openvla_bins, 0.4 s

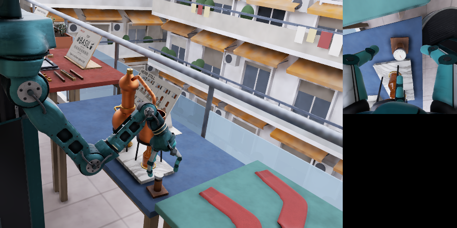R -44 208 1234, -11 91 41, -99 -13 2, 105, tips 0 -61 152, 53 30 152, -53 30 153. Base. Camera 822, 11 -91 -41

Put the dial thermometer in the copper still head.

127 136 132 128 128 128 170 128 134 128 124 126 128 131 127 128 128 128 128
